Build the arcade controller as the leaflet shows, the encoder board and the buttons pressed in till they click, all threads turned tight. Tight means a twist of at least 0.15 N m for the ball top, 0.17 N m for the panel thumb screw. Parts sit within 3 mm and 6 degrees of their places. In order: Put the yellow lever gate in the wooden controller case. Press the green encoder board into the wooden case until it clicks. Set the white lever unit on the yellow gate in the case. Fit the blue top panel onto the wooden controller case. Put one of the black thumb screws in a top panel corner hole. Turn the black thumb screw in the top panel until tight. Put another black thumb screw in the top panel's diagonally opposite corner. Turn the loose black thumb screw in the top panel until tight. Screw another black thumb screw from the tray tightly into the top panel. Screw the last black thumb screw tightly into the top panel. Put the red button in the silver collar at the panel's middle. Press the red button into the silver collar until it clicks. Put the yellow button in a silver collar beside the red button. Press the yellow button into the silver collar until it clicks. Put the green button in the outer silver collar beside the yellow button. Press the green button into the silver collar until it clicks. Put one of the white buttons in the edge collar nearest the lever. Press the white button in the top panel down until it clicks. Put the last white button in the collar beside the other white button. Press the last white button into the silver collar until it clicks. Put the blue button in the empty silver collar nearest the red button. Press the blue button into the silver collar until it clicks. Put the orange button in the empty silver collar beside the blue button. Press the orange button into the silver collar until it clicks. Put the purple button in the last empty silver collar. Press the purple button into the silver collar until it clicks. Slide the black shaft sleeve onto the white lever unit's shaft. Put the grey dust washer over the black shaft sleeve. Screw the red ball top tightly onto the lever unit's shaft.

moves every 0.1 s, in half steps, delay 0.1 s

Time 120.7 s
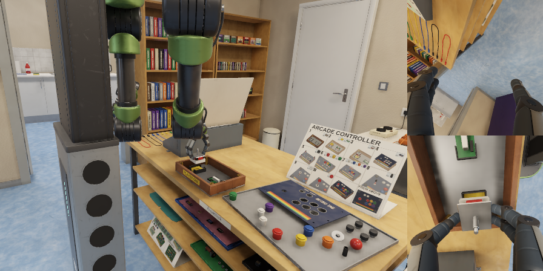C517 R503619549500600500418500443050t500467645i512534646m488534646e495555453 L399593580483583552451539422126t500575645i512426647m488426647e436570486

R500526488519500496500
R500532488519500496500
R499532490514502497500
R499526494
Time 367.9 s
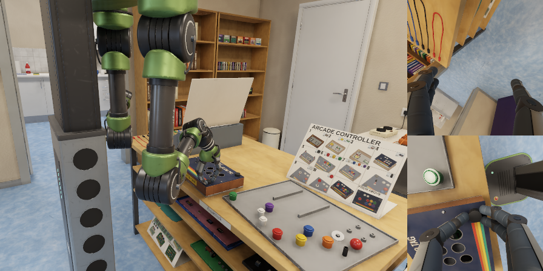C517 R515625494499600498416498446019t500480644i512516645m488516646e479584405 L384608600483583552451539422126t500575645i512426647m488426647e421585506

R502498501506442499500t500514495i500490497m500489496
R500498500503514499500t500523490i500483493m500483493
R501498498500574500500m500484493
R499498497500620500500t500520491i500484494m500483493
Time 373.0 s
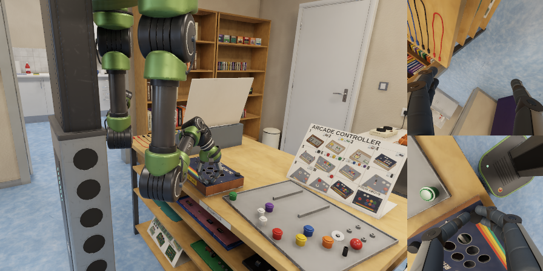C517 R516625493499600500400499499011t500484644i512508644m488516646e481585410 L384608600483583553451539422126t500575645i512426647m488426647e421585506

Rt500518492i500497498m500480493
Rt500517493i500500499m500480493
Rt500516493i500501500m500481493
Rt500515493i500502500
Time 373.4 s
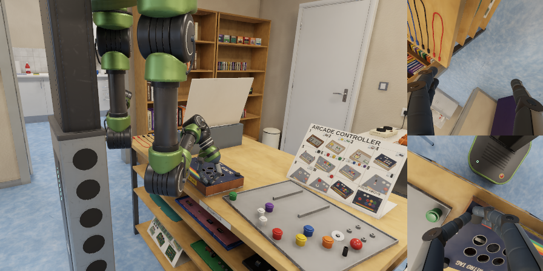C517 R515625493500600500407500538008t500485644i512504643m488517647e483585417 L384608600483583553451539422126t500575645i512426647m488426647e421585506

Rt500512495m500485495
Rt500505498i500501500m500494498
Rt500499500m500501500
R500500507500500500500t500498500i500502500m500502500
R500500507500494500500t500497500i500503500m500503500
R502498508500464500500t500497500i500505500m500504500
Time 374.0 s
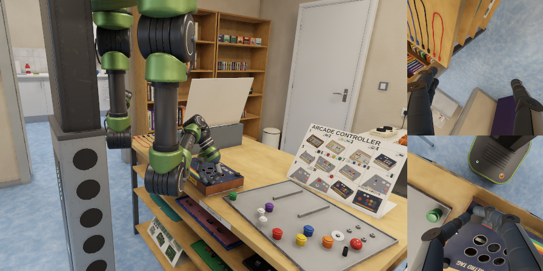C517 R515625493500600500408500539012t500483644i512505643m488519646e483585417 L384608600483583553451539422126t500575645i512426647m488426647e421585506

R502498508500428500500m500504501
R502498508503400499500t500499500i500506501m500504501
R500498507503390499500t500500501i500508504m500499501
R500498507503416499500t500502502i500506504m500497501
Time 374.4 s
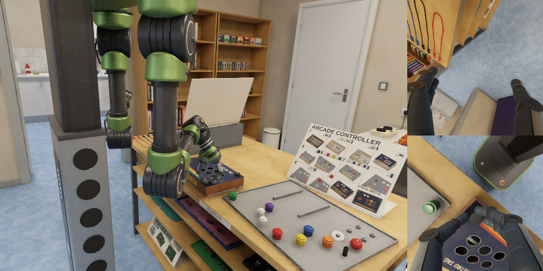C517 R515625493499600499400500510017t500480644i512508643m488520646e482585413 L384608600483583553451539422126t500575645i512426647m488426647e421585506

hold
Rt500504501i500504502m500495500
R499500502501498498500t500503499i500499500m500497499
R499502502500512500500t500511495i500492497m500492497
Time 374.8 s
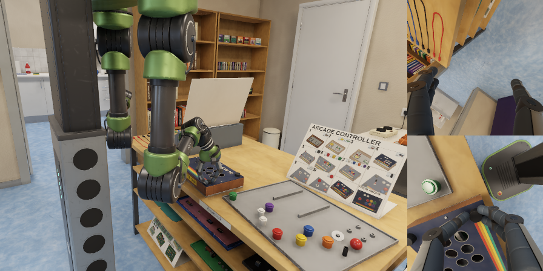C517 R516624494500600500403500474016t500482646i512513646m488517647e480584407 L384608600483583552451539422126t500575645i512426647m488426647e421585506

R497502501500524500500t500518491i500486494m500486494
R499500502502536501500t500516493i500487495m500488495
R497500501502544501500t500515493m500488495
R499498502500548500500t500517492i500487495m500487495
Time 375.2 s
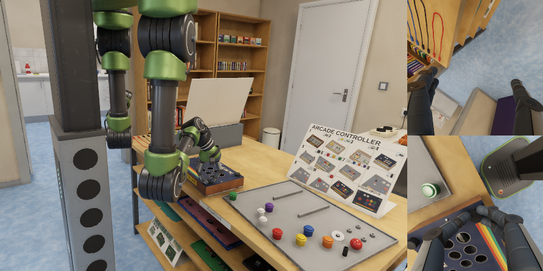C517 R516625494500600500401500484012t500484645i512511645m488516646e481585408 L384608600483583552451539422126t500575645i512426647m488426647e421585506

R499498502500550500500m500485494
R498498503500550500500t500518492
R498498503501552498500
R500498504501550498500
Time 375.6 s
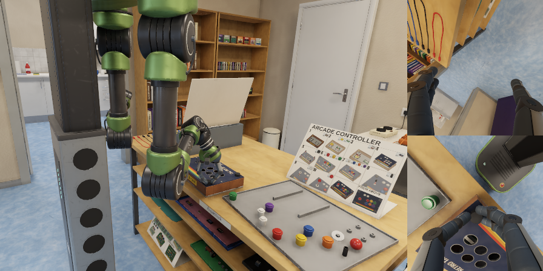C517 R516625493500600499401500511011t500484644i512509645m488517646e482585412 L384608600483583552451539422126t500575645i512426647m488426647e421585506

R500498504501548498500
R500498504500536500500
Rt500516493i500492496m500483494
hold
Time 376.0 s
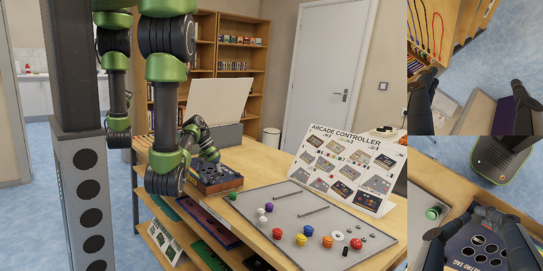C517 R515625493500600500406500535010t500485644i512507644m488517646e483585417 L384608600483583553451539422126t500575645i512426647m488426647e421585506

Ri500494497m500484494
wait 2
Rt500509497i500497499m500491497
Rt500501500i500499500m500499500
Rt500499500i500501500m500501500
Rt500497500i500503500m500502500
Rt500497500i500504500m500503500
Rt500495500i500511501m500505500
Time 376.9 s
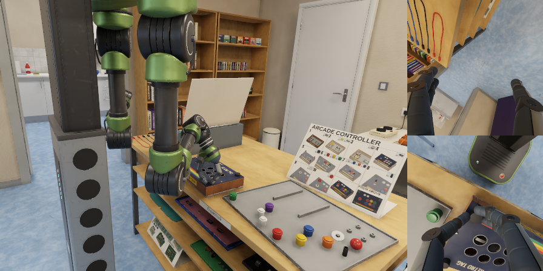C517 R515625493500600499408500539013t500482645i512507644m488519646e483585417 L384608600483583553451539422126t500575645i512426647m488426647e421585506

Rt500495501i500516502m500506501
Ri500519503m500507501
Ri500515501m500502500
Ri500504501m500498500
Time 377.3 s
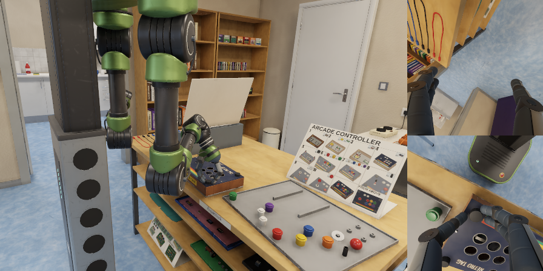C517 R515624494500600500408500539028t500477645i512521646m488524647e483585418 L384608600483583552451539422126t500575645i512426647m488426647e421585506

Ri500498500
R500498496i500496500
R499492497
R499482497
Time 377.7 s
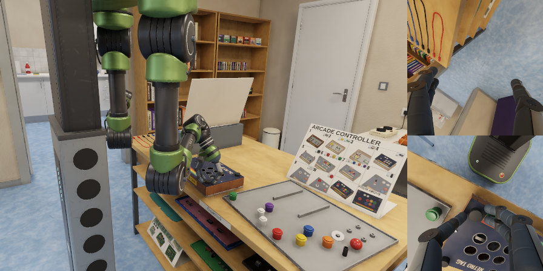C517 R515624494500600499408500539030t500477645i512524647m488523647e483585418 L384608600483583552451539422126t500575645i512426647m488426647e421585506

R506470490502502501500t500492500i500507500m500508500
R522458473502508501500
R542458449500518500500
R563468424500526500500
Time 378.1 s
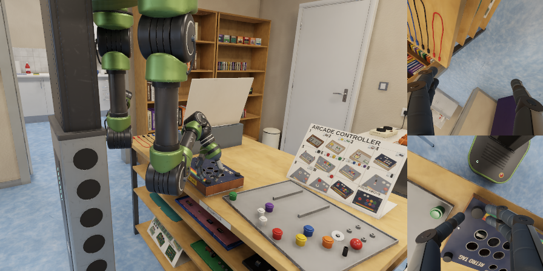C517 R517621493500600500408500540040t500471646i512528647m488528647e483585418 L384608600483583552451539422126t500575645i512426647m488426647e421585506

R578484407500532500500
R584496397500536500500
R587504394499538497500
R588508392499538497500
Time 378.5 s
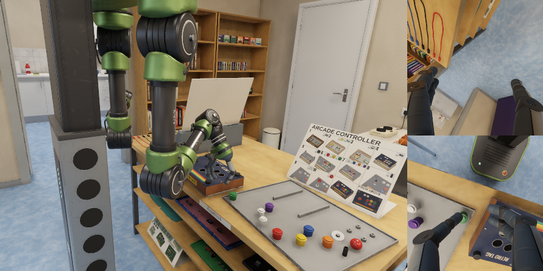C517 R528617480499600500416499554044t500469646i512530647m488531647e480585413 L384608600483583552451539422126t500575645i512426647m488426647e421585506

R589510393498538499500
R589512393498538499500
R589514393498538499500
R589516393499536497500
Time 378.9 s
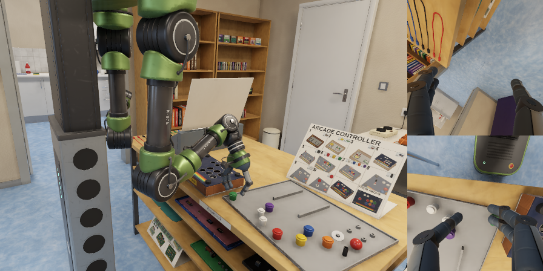C517 R542618463499600501429499571045t500469646i512530647m488531647e476585412 L384608600483583552451539422126t500575645i512426647m488426647e421585506

R589516393499536497500
R589518393497536498500
R588520395497538498500
R586522398497536498500
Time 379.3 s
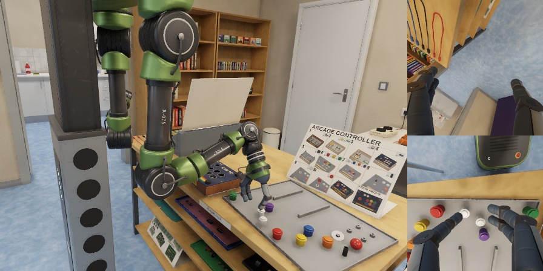C517 R556621446499600501445499584045t500469646i512530647m488531647e476585416 L384608600483583552451539422126t500575645i512426647m488426647e421585506

R577522409498532499500
R561518427498526499500
R542512449498518499500
R523506472
